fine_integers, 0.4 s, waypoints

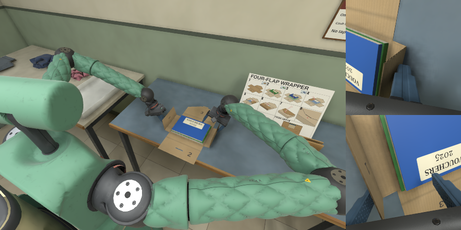R 680 -310 60, 1 34 -94, 6 94 34, 94. L 607 -30 33, -3 -52 -85, 5 85 -52, 0. Base. Camera -29 -444 830, 63 35 -70, 45 -89 -4
68037,-31015,6034,894,30875,5450,9435,60722,-3018,3328,-792,-30111,8440,0,0,0,0

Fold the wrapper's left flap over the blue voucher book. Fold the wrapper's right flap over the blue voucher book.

68341,-26728,7831,890,31315,2006,10837,60392,-8052,6095,-800,-30075,8509,0,-6,4,-4
